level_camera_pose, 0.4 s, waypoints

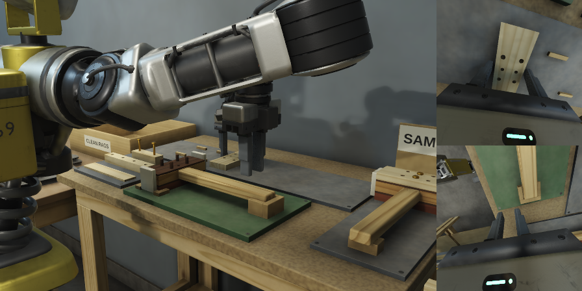R 60 236 739, 0 100 0, 68 0 73, 24. L 43 333 1143, 0 100 0, -76 0 64, 68. Base. Camera 1220, 0 26 97, 100 1 0
R515559435500600500568500573024 L511583536500600500424500564068 B500500500

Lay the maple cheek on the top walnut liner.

L511584536500600500424500564068
